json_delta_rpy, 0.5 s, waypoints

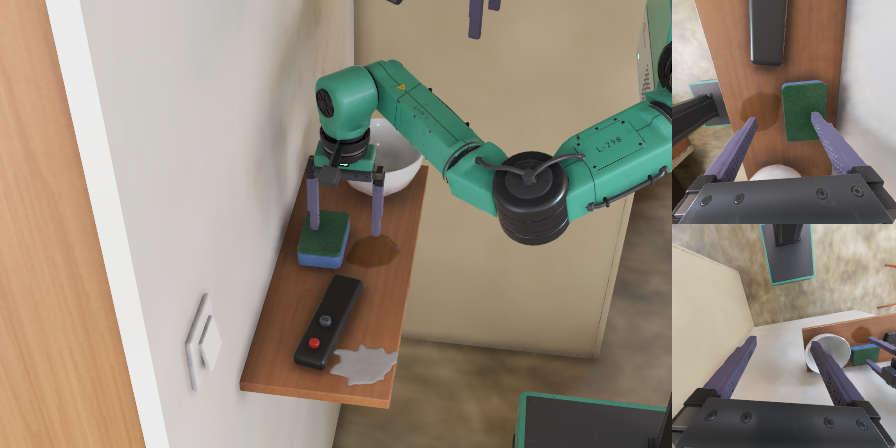R 361 -105 1204, 0 0 -100, 27 96 0, 80. L 533 170 1000, 1 0 -100, 100 0 1, 80. Camera 331 1321 2027, 14 -74 -66, -99 -17 -2

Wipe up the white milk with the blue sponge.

{"right": {"position": {"x": 1.3, "y": -1.0, "z": -0.3}}, "left": {"position": {"x": 32.6, "y": -0.5, "z": -9.8}, "rotation": {"roll": 0.0, "pitch": 0.4, "yaw": 0.0}}}
